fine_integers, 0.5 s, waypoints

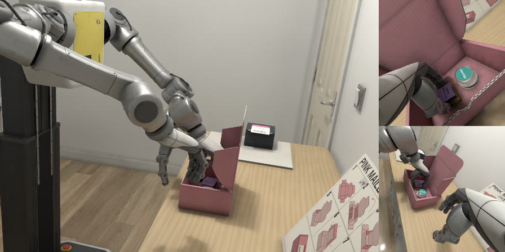R 560 -391 153, -1 9 -100, 74 67 5, 54, tips 13 16 134, 24 86 136, 7 87 136, -12 87 131. L 605 -122 31, 0 0 -100, -100 10 0, 46, tips 13 -19 134, 26 -81 136, 7 -81 136, -11 -46 61. Base. Camera 753 -1254 559, -19 94 -30, 97 23 9
55992,-39146,15294,-12583,-28282,-1200,5435,1284,1562,13402,2441,8580,13583,659,8655,13572,-1173,8690,13137,60506,-12160,3140,-21103,23213,-13,4560,1342,-1909,13391,2602,-8058,13588,703,-8120,13601,-1075,-4643,6086,0,0,0

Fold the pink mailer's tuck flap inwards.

55988,-39147,15280,-12585,-28283,-1196,5378,1338,1552,13404,2438,8575,13585,657,8660,13570,-1172,8705,13140,60509,-12162,3136,-21103,23214,-5,5601,1271,-1393,13402,2601,-8687,13584,703,-8720,13501,-1071,-4360,7099,-5,-1,-3
